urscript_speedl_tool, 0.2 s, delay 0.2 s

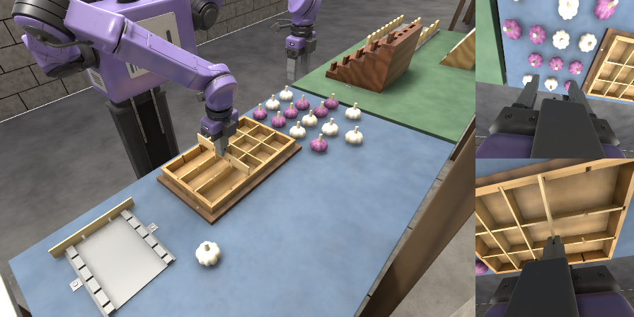R -73 507 616, -5 100 5, -69 0 -73, 3. L 178 410 883, 0 100 0, -69 0 -72, 60. Base. Camera 582, -3 66 75, 100 5 0

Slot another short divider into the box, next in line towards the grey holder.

speedl(in_tool([0.007, 0.001, 0.021, 0.00, 0.00, 0.00]), a=5) # right
rq_move(255) # right
speedl(in_tool([0.000, 0.000, 0.000, 0.00, 0.00, 0.00]), a=5) # left
rq_move(92) # left
set_base([0.000, 0.000, 0.00])
